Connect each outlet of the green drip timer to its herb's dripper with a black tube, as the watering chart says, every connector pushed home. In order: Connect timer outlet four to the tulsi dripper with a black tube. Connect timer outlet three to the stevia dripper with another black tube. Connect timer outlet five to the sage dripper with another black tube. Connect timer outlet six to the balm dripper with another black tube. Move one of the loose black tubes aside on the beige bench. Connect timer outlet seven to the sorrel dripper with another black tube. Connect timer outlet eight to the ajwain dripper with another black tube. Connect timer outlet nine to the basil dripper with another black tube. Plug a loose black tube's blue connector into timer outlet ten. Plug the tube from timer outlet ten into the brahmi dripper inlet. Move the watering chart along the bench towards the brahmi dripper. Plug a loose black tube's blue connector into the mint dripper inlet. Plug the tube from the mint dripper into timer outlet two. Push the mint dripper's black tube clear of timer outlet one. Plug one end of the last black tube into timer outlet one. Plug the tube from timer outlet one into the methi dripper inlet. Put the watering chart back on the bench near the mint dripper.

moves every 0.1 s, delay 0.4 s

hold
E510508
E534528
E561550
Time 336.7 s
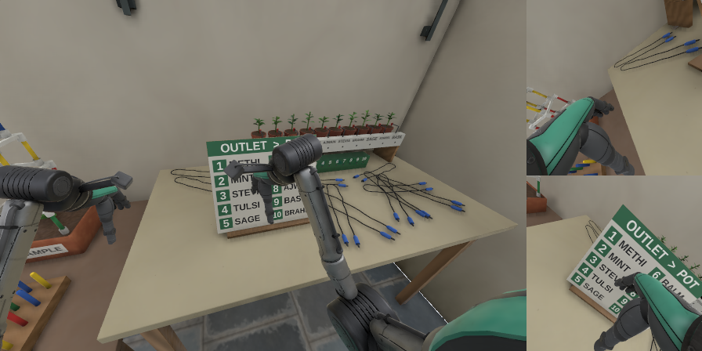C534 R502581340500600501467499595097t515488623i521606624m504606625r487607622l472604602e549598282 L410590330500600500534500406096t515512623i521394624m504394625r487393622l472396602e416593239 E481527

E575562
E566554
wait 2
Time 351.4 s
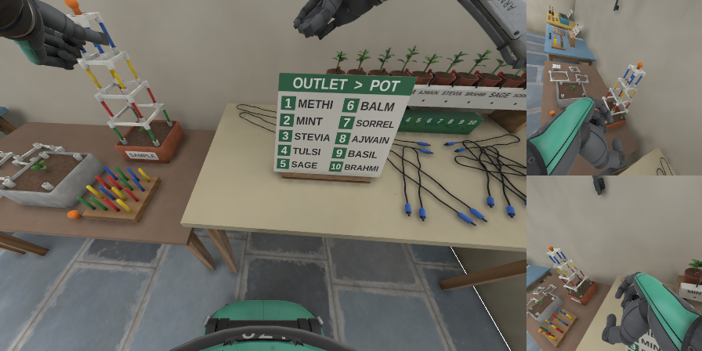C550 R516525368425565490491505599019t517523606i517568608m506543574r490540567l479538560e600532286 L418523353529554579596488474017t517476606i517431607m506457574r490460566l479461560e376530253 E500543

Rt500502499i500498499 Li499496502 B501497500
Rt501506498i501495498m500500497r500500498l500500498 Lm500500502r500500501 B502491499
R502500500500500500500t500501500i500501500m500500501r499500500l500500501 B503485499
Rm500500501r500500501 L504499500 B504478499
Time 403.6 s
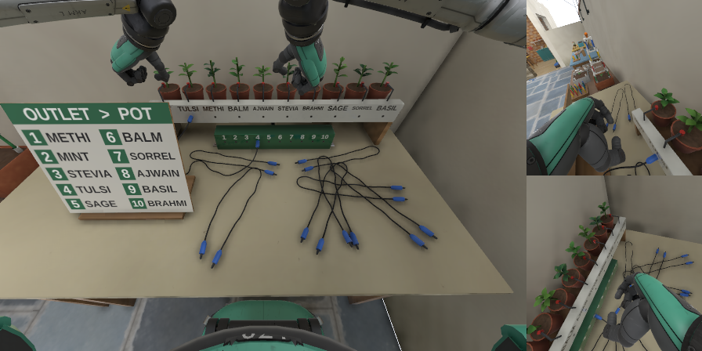C550 R515544363458574552590543510015t517527606i517568608m506543574r490540566l479539560e583512294 L427547371498592539600503498014t517473606i517433607m507456574r490460566l478461560e403507283 E500543

R497483500500498501500 L499491482501488485500
R497483500500498501500 L500492482502487486500
R497484500 L501494482503487487500
R497484499501499501500 L501495482503487488500
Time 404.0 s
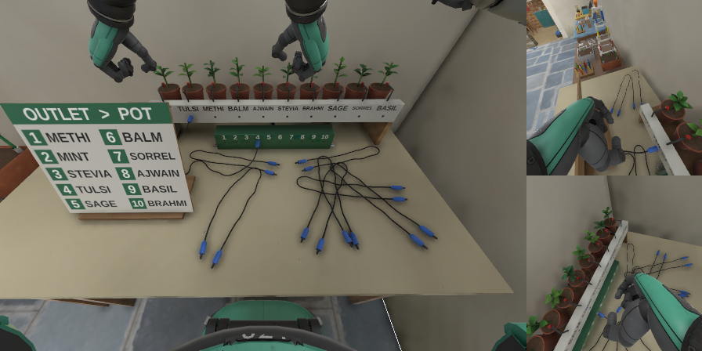C550 R514537363456573552589544513015t517527606i517568608m506543574r490540566l479539560e582509293 L426541364513590541597480513014t517473606i517433607m507456574r490460566l478461560e397507279 E500543

R498483499 L502496482503487488500
R498483499501499501500 L503497482504486488500
R497483500 L504498481504485489500
R497483500 L506498480504485490500
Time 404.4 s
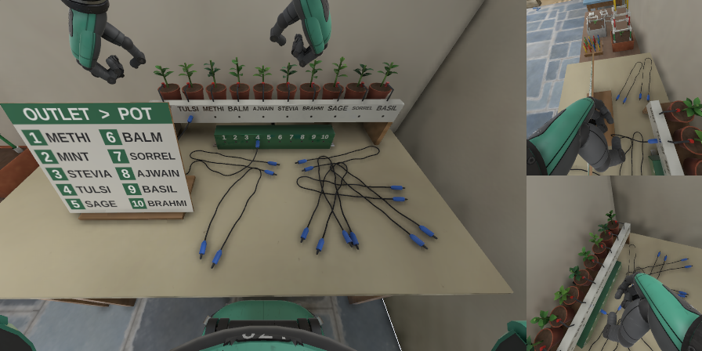C550 R512530363454573551588545515015t517527606i517568608m506543574r490540566l479539560e581507293 L426538357523585547587460529014t517473606i517433607m507456574r490460566l478461560e392509274 E500543

R497483499501499501500 L507499480505485491500
R497484499 L507501481505484492500
R497483499 L509502480504484493500
R497482499 L510503480504483494500
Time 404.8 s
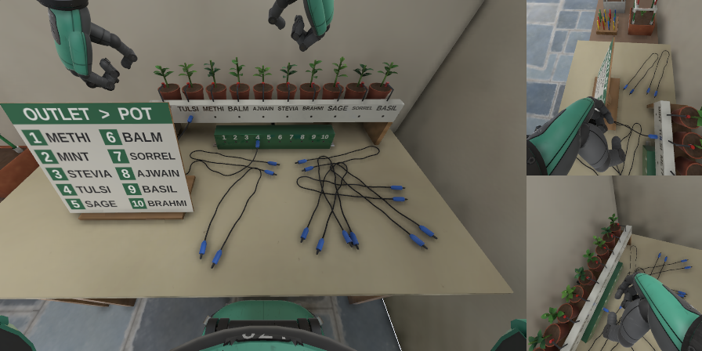C550 R511523363453572551587546516015t517527606i517568608m506543574r490540566l479539560e579504292 L427537349526577558572445542014t517473606i517433607m507456574r490460566l478461560e387511269 E500543

R496482499501500501500 L511503479504483495500
R496482500 L512505479504482495500
R496481499 L514506479503482496500e500496498
R496482499500500501500 L515507480502482497500
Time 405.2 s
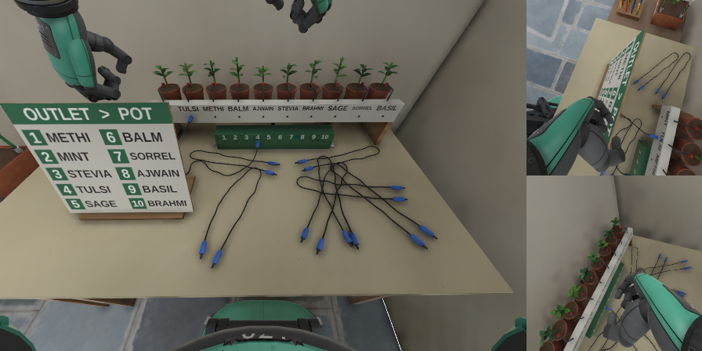C550 R510515363452571552587547517015t517527606i517568608m506543574r490540566l479539560e576500292 L431537340519569570551433553014t517473606i517433607m507456574r490460566l478461560e383513263 E500543

R497483499 L515507481501483498500
R497486500 L513506485500487499500
R498491500 L509504490499492500500
R499495500 L504502496499496500500
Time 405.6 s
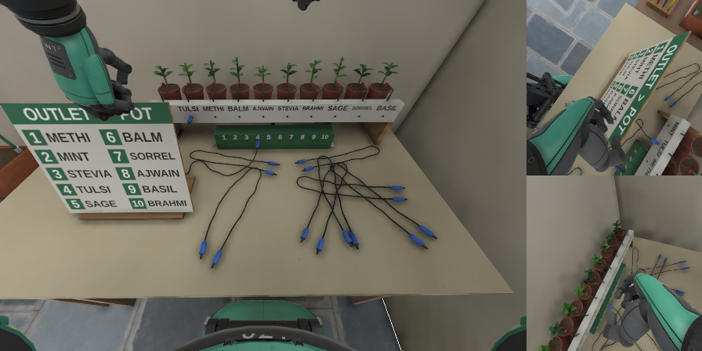C550 R508508363451570552586547517015t517527606i517568608m506543574r490540566l479539560e573498291 L435539333506565576534427559014t517473606i517433607m507456574r490460566l478461560e382513262 E500543

R500498499501500500500
hold
R500500500
hold
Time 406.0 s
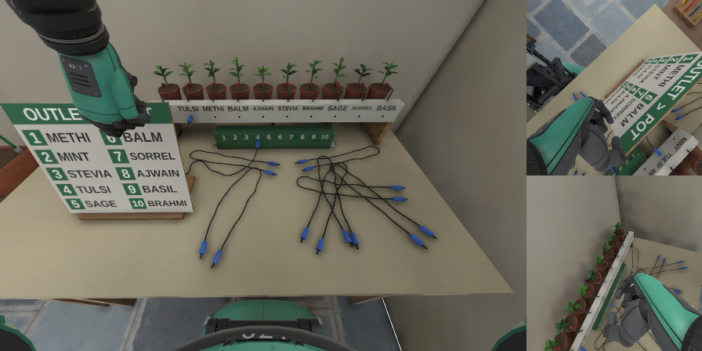C550 R507503363450570552586548517015t517527606i517568608m506543574r490540566l479539560e570495291 L440541327492564577521426564014t517473606i517433607m507456574r490460566l478461560e384511265 E500543

B500494500
B500484500
L503499499 B499473500
B499463500
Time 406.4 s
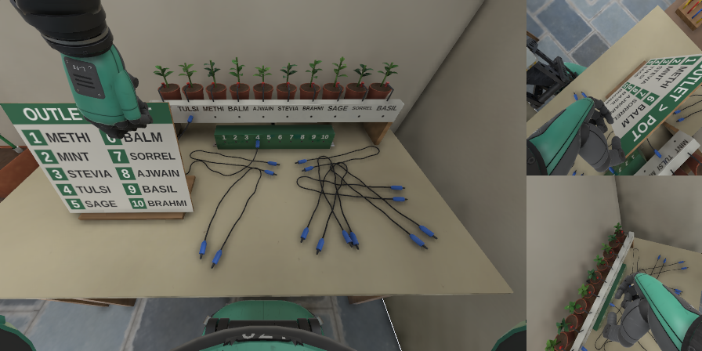C550 R507502363450569552586548518015t517527606i517568608m506543574r490540566l479539560e571495291 L440541327491564576520426565014t517473606i517433607m507456574r490460566l478461560e385511265 E500543

R507499499500500501500 B499453501
B499447501
R502500500 B498443500
B498441500
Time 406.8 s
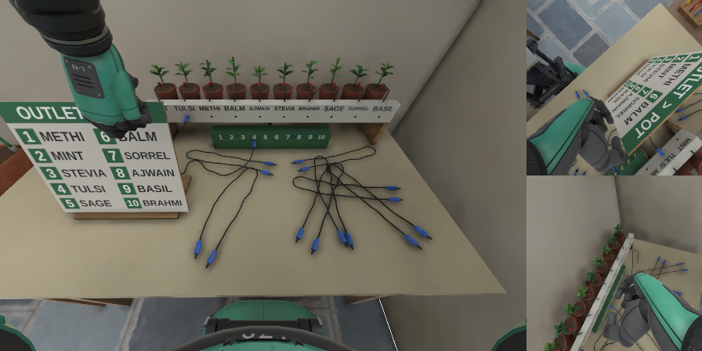C550 R507502363451570552586548518015t517527606i517568608m506543574r490540566l479539560e572495291 L440542326492564576520426565014t517473606i517433607m507456574r490460566l478461560e386511265 E500543

B499441501
B499444501
B499449500
B499456500
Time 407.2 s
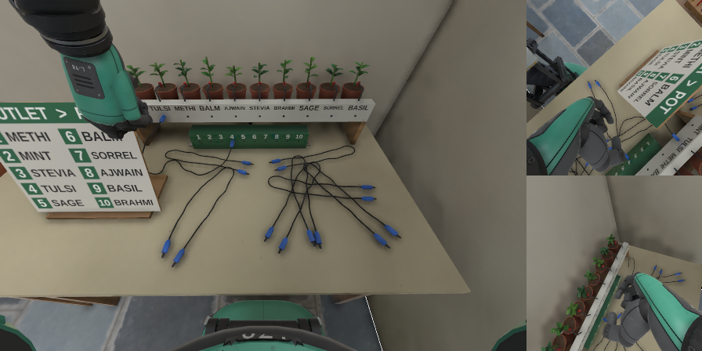C550 R507502363450569552586548517015t517527606i517568608m506543574r490540566l479539560e571495291 L440541326491564576520426564014t517473606i517433607m507456574r490460566l478461560e385511265 E500543

B499465500
B499476500
B500488500
hold
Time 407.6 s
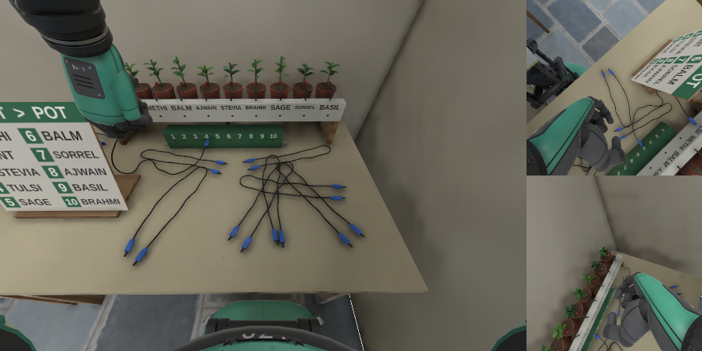C550 R507502363450569552586549518015t517527606i517568608m506543574r490540566l479539560e570495291 L440541326491564576520426565014t517473606i517433607m507456574r490460566l478461560e384511265 E500543

hold
hold
hold
hold
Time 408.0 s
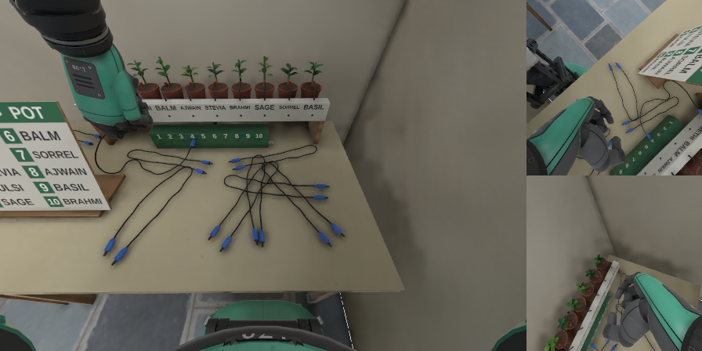C550 R507502363450569552585549518015t517527606i517568608m506543574r490540566l479539560e569495291 L440541326491564576520426564014t517473606i517433607m507456574r490460566l478461560e383511265 E500543

hold
hold
hold
hold
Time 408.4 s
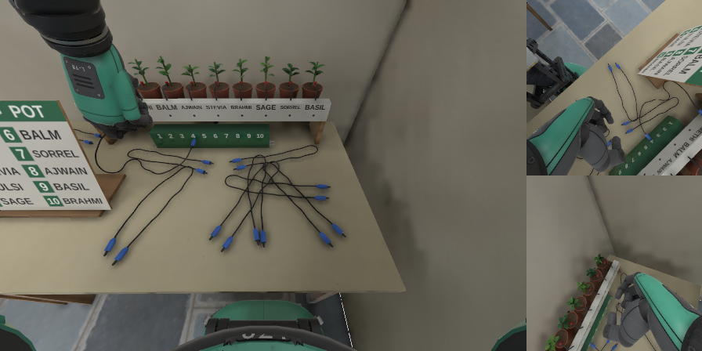C550 R507502363450569552586548518015t517527606i517568608m506543574r490540566l479539560e571495291 L440541326491564576520426565014t517473606i517433607m507456574r490460566l478461560e385511265 E500543

hold
R501501500 L501506499498498500500
R500502501500501500500 L501513499496495499500
R500504502 L501520501494491498500
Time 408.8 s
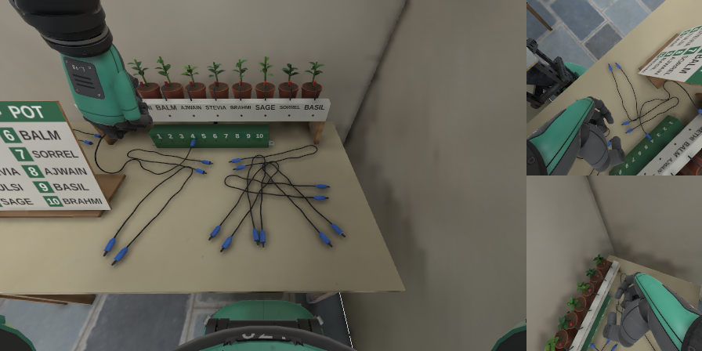C550 R507502363450569552586548518015t517527606i517568608m506543574r490540566l479539560e571495291 L440541326491564576520426565014t517473606i517433607m507456574r490460566l478461560e385511265 E500543

R499505503501501499500 L502523502492487498500
R500505503501502499500 L502522503491484498500
R500504502501502499500 L502519505492483498500
R501504501501502499500 L502515505493482498500
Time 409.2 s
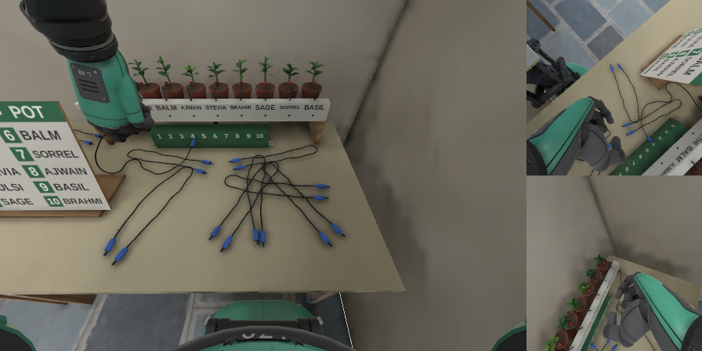C550 R507503363451569553586548517015t517527606i517568608m506543574r490540566l479539560e571495291 L440544326489566574518428567014t517473606i517433607m507456574r490460566l478461560e385512266 E500543

R500504500 L503513505493482499500
R500504501501501499500 L502512505494482498500
R501504501501501499500 L502511506494482498500
R500504501501502499500 L502510507495482497500
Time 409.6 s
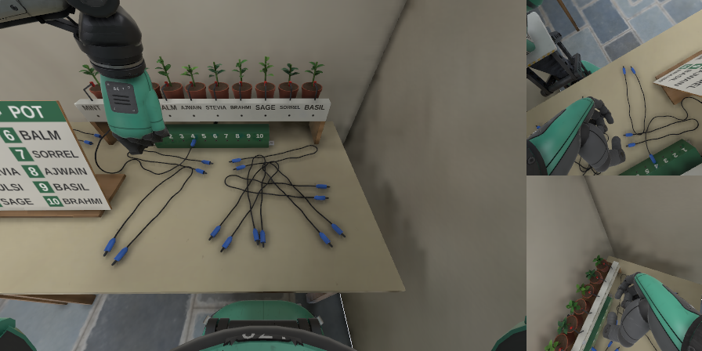C550 R507505364453569555587547516015t517527606i517568608m506543574r490540566l479539560e570496291 L440553327476575562500436577014t517473606i517433607m507456574r490460566l478461560e388514271 E500543

R500504500 L502510507495482497500
R500504500501501499500 L501509507495482497500e507500507
R501503500501501499500 L501509507495482498500
R501503500501501499500 L502507507496482497500
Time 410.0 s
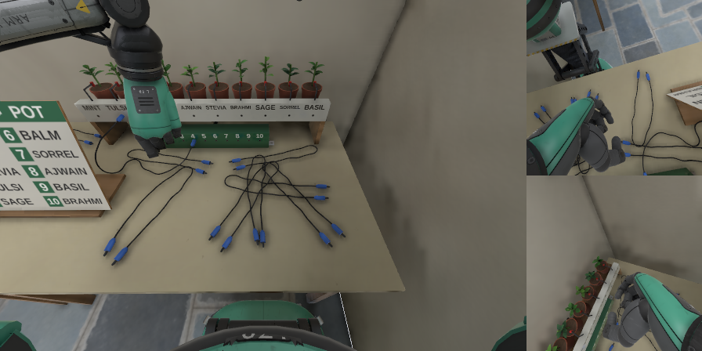C550 R507507365455569556588546515015t517527606i517568608m506543574r490540566l479539560e570496291 L441559329464581546477444580014t517473606i517433607m507456574r490460566l478461560e392515277 E500543

R501504500501502499500 L502509506496482497500
R501503501502502499500 L501508507496482497500
R500503501 L500508507496482496500
R501503500501501499500 L501507508496482496500
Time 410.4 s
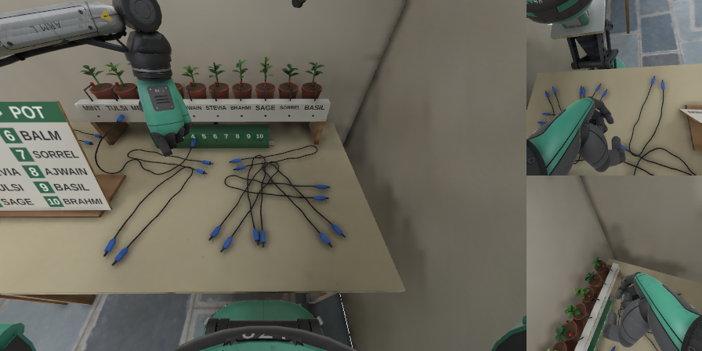C550 R507508365457569558589544514015t517527606i517568608m506543574r490540566l479539560e571497292 L441563332457585529454451574014t517473606i517433607m507456574r490460566l478461560e396516280 E500543

R501503500501501499500 L501507508497482496500
R501503500501501499500 L501507508497482496500
R501503500501501499500 L500507507497482496500
R501503499501501499500 L500508507497482496500
